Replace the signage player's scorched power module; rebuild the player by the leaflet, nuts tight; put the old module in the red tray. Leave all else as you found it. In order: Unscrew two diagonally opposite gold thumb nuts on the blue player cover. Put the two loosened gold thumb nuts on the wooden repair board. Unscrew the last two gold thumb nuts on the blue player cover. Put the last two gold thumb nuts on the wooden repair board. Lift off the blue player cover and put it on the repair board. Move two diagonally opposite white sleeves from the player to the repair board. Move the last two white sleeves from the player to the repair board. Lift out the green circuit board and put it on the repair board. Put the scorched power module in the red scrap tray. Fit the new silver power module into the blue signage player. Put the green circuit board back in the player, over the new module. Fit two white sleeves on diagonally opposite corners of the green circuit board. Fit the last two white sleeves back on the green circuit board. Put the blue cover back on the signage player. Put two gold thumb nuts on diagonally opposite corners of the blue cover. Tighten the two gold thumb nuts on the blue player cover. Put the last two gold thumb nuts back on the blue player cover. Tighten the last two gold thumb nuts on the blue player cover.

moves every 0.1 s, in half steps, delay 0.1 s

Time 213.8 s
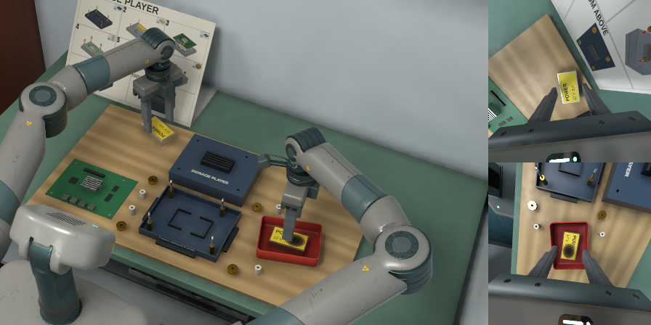C545 R548826525500600500532500595064e586753449 L462835618500600500572500569064e404769555

hold
L498512496
L498526496
L498536495
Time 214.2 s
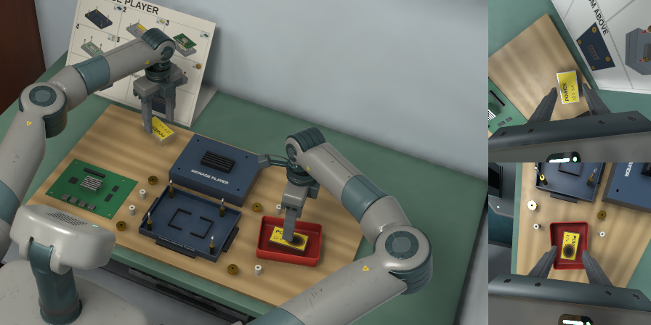C545 R548826525500600500532500595064e586753449 L463836618500600500572500569064e404769555

L498532496
L498522496
hold
hold
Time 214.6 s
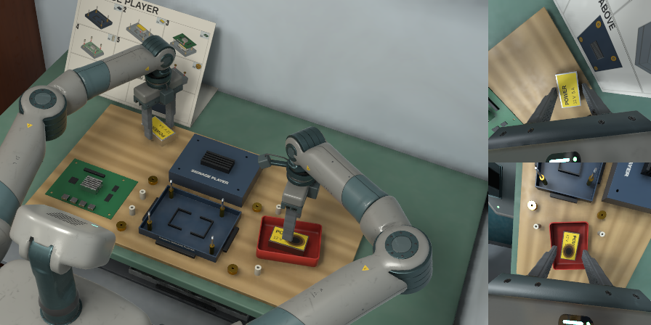C545 R548827525500600500532500595064e586753449 L463841617500600500572500569064e403772555

hold
hold
R499498498
hold
L497498497
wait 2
L497496497
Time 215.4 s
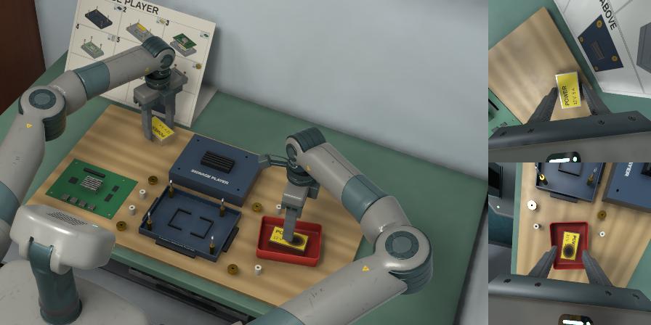C545 R548827525500600500532500595064e586753449 L463842617500600500572500569064e403772556

hold
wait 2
L498498496500500500475
hold
hold
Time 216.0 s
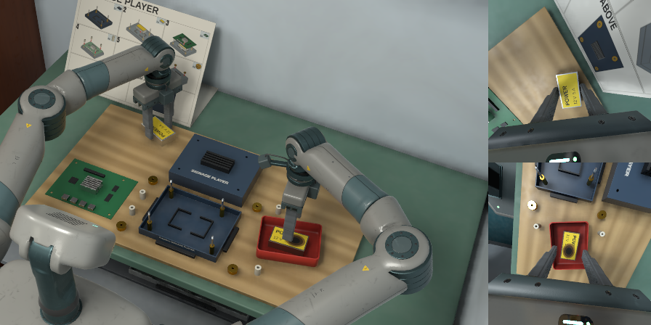C545 R548827525500600500532500595064e586753449 L462841617500600500572500569050e403772556

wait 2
L497492499
L499484494500504500500
L505470476500520500500
L514456452500544500500
L524446420500576500500
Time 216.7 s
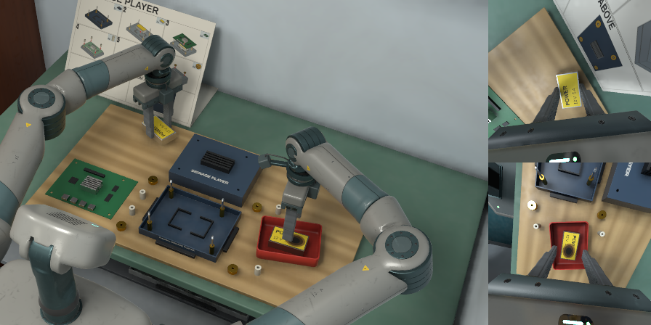C545 R548827525500600499532500595064e586753449 L463840617500600500574500567049e402771556

L530440395500602500500
L538440377499620498500e464460498
L540444367497628499500
L542450362498632501500
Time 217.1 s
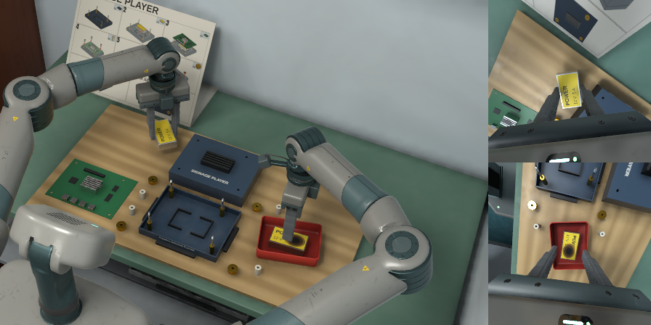C545 R548826525500600500532500595064e586753449 L467832603500600501597500525049e395765556

L541454360498634501500
L543460359498638501500
L542466357498638501500
L544474356496640502500
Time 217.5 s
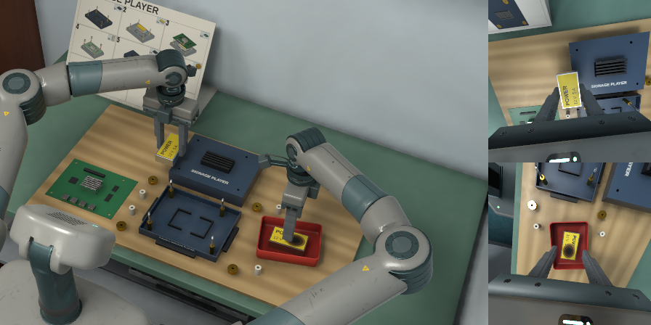C545 R548827525500600500532500595064e586753449 L474824581500600501589501454049e393760555

L544482356498640501500
L546496355498640501500
L545512358498638501500e549512496
L539540369498628501500
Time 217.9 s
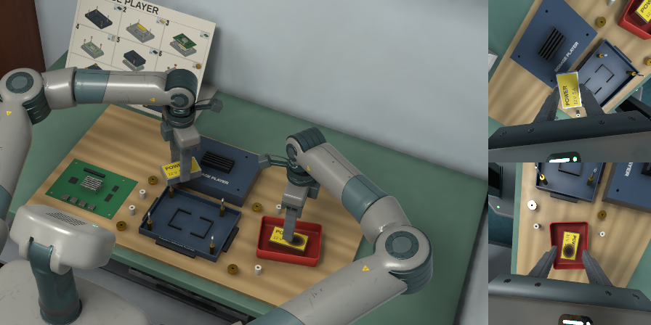C545 R548827525500600500532500595064e586753449 L481821559500600501533501406049e396760554

L534564387498610501500
L523578418498578501500
L513576451498548501500
L504556474
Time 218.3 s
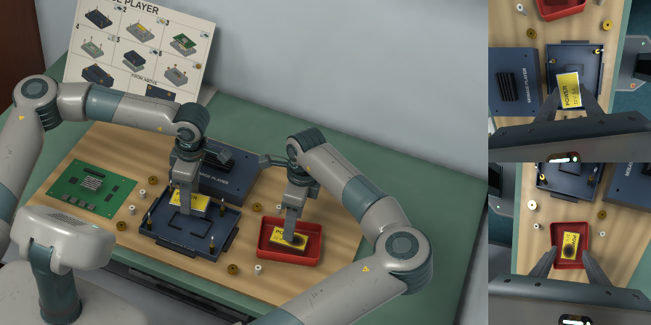C545 R548827525500600500532500595064e586753449 L487830541500600501471501404049e404764554

L500532489
hold
hold
hold
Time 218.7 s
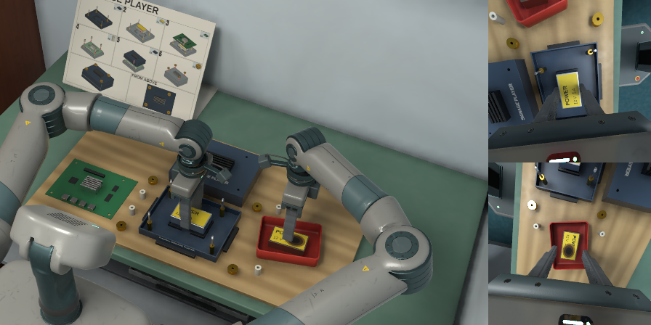C545 R548827525500600500532500595064e586753449 L488837538500600500461500408049e405769555

hold
hold
hold
L498498501
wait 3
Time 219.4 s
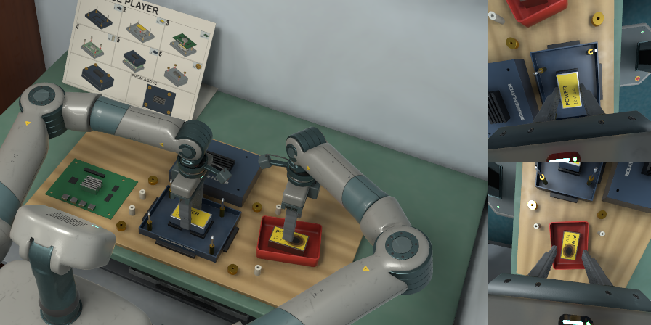C545 R548827525500600500532500595064e586753449 L488837538500600500461500408049e405769555

hold
L497498499
L497500499
L497506499
L497510497
L497512497
L497512499
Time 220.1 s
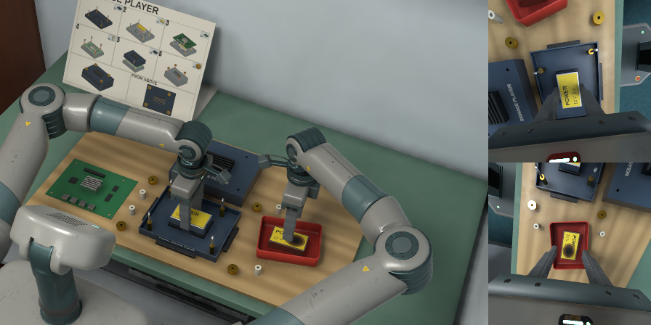C545 R548827525500600500532500595064e586753449 L488838538500600500461500408049e405770555

L497510499
hold
L497502499
hold
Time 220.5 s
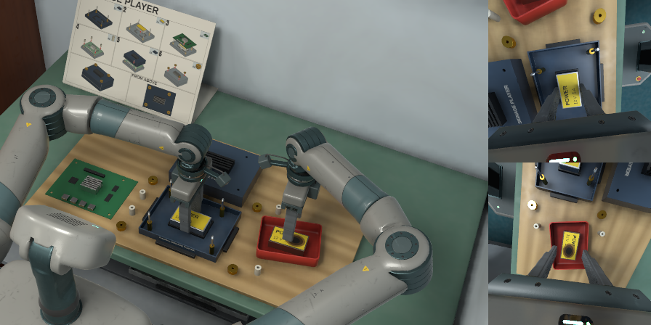C545 R548827525500600500532500595064e586753449 L488840538500600500461500408049e405771555

hold
L497502499500500500515
hold
hold
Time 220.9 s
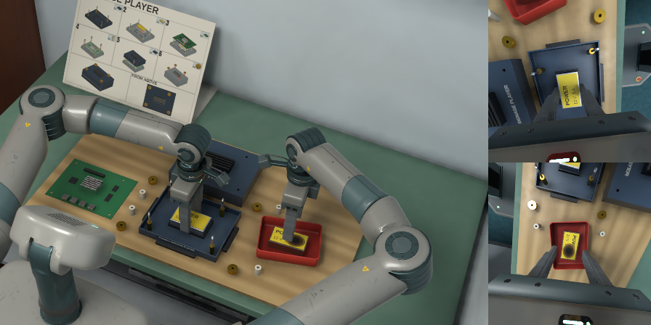C545 R548827525500600500532500595064e586753449 L488840538500600500461500408051e405771555

hold
L497490499
L497470499
L486456504
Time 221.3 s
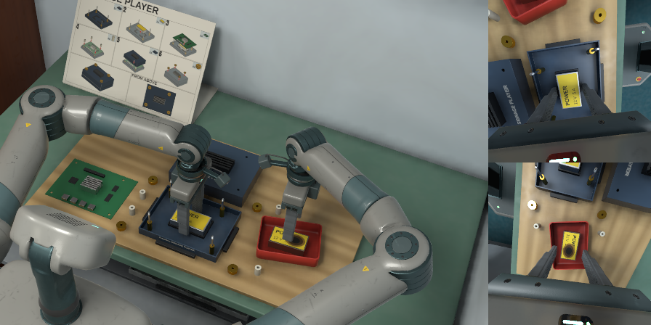C545 R548827525500600500532500595064e586753449 L488840538500600500461500408064e405771555

L455454517
L420462533
L390474544
L376484550e374494507
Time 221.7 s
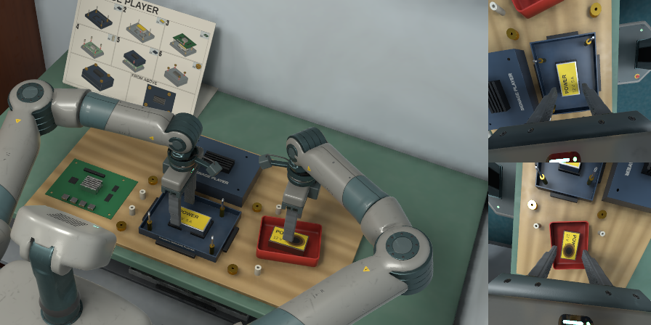C545 R549827525500600500532500595064e586753449 L481834541500600500461500408064e399768556

L370492552
L368498553
L368500551
L368502551
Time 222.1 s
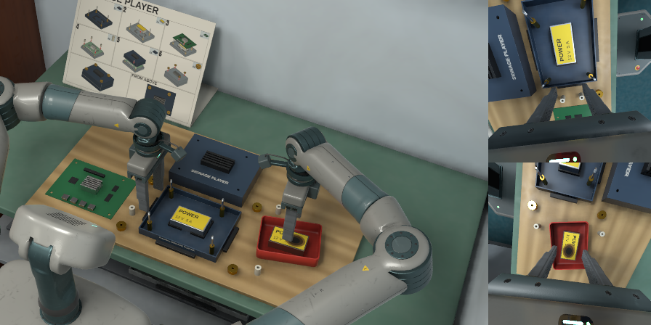C545 R548826525500600500532500595064e586753449 L461833550501600500461500408064e378768556

L368504553
L370506553
L372508552e388510468
L382508545e396512467
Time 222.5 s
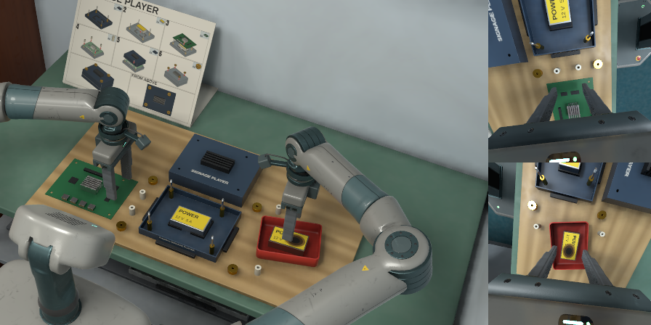C545 R548827525500600500532500595064e586753449 L440834558501600500461500408064e358770553

L401510539e417512471
L427510528
L455508517
hold
